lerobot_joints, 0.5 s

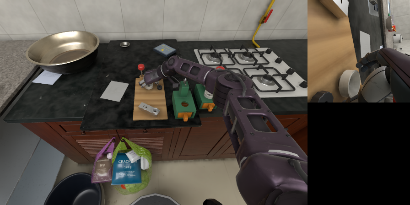R joints 77 27 -93 51 129 -42 -108, 665 -95 43, 54 7 -84, -13 99 0, 63, tips 12 2 105, 20 77 105, 6 77 106, -8 34 56, -18 33 50. Torso joints 665. Base. Head -11 50. Camera 127 -17 541, 63 -12 -77, -19 -98 0
{"j1.pos": 76.7, "j2.pos": 27.2, "j3.pos": -93.2, "j4.pos": 50.5, "j5.pos": 128.8, "j6.pos": -42.1, "j7.pos": -108.3, "grip.pos": 78, "thumb_x.pos": 12.3, "thumb_y.pos": 2.0, "thumb_z.pos": 105.0, "index_x.pos": 20.0, "index_y.pos": 77.4, "index_z.pos": 105.5, "middle_x.pos": 5.6, "middle_y.pos": 77.2, "middle_z.pos": 105.5, "ring_x.pos": -7.9, "ring_y.pos": 34.1, "ring_z.pos": 55.7, "little_x.pos": -17.7, "little_y.pos": 32.8, "little_z.pos": 50.4, "t1.pos": 664.7, "forward.pos": 0.0, "left.pos": 0.0, "turn_left.pos": 0.0, "pan.pos": -10.9, "tilt.pos": 50.1}

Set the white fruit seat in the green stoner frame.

{"j1.pos": 75.8, "j2.pos": 26.4, "j3.pos": -92.5, "j4.pos": 48.8, "j5.pos": 128.9, "j6.pos": -42.3, "j7.pos": -109.5, "grip.pos": 69, "thumb_x.pos": 12.3, "thumb_y.pos": 4.9, "thumb_z.pos": 105.0, "index_x.pos": 20.0, "index_y.pos": 73.4, "index_z.pos": 105.5, "middle_x.pos": 5.6, "middle_y.pos": 72.2, "middle_z.pos": 105.5, "ring_x.pos": -7.9, "ring_y.pos": 34.1, "ring_z.pos": 55.8, "little_x.pos": -17.5, "little_y.pos": 32.9, "little_z.pos": 50.5, "t1.pos": 664.7, "forward.pos": -0.2, "left.pos": 0.2, "turn_left.pos": 0.0, "pan.pos": -10.9, "tilt.pos": 50.0}
